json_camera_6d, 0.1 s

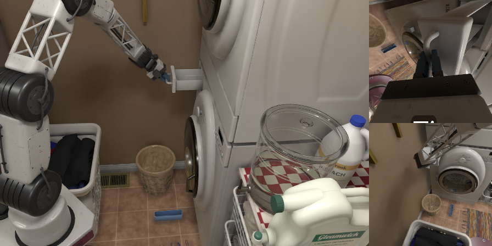R -97 -239 1630, 67 51 54, 74 -57 -36, 9. Camera 1767, 5 -77 -64
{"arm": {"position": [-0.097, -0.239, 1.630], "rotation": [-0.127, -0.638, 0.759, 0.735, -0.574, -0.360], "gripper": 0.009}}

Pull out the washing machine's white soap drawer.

{"arm": {"position": [-0.100, -0.239, 1.630], "rotation": [-0.118, -0.645, 0.755, 0.737, -0.566, -0.369], "gripper": 0.026}}
